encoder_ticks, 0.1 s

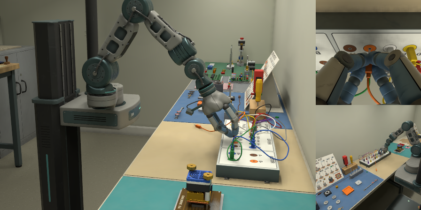R joints 77 -78 25 117 0 7 -45, 581 -158 83, 52 0 -85, 60 71 37, 6, tips 0 -7 159, 10 0 160, 0 18 157, -17 0 157. Torso joints 556. Base. Camera 618 -1551 525, -21 95 -24, 98 22 1
2922,1166,2329,3378,2052,2128,1540,6,0,-7,159,10,0,160,0,18,157,-17,0,157,556,0,0,2048

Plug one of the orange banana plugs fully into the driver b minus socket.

2927,1164,2329,3382,2046,2118,1540,0,0,11,148,-17,0,143,0,-3,146,3,0,146,556,0,0,2048
